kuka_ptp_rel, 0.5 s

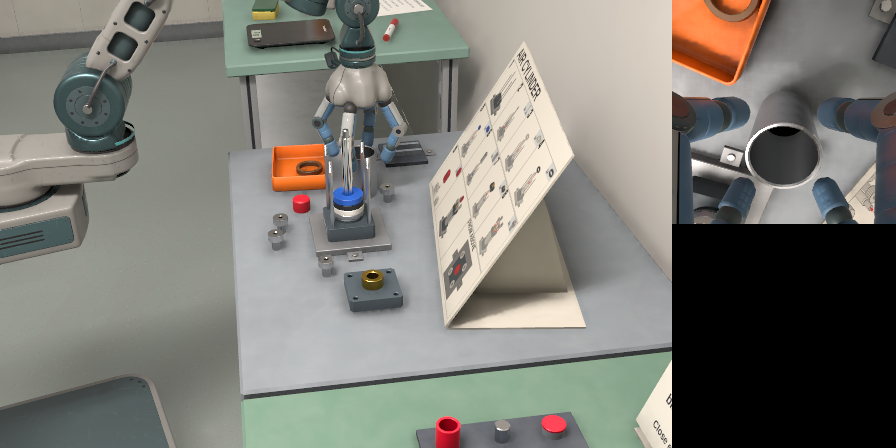R joints 17 1 28 86 0 66 22, 630 -179 83, 0 0 -100, 77 -64 0, 74, tips 0 -46 157, 46 0 157, 0 46 158, -46 0 158. Torso joints 525. Base. Camera 98 -1490 767, 30 81 -51, 93 -37 -4

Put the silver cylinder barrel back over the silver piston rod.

PTP_REL {A1 0.03, A2 0.08, A3 0.88, A4 1.04, A5 -0.02, A6 -1.92, A7 -0.09}
GRIP(56.4)
SET_thumb({thumb_x 0.0, thumb_y 8.9, thumb_z -1.8})
SET_index({index_x -12.7, index_y 0.0, index_z -2.3})
SET_middle({middle_x 0.0, middle_y -12.7, middle_z -2.3})
SET_ring({ring_x 12.7, ring_y 0.0, ring_z -2.3})
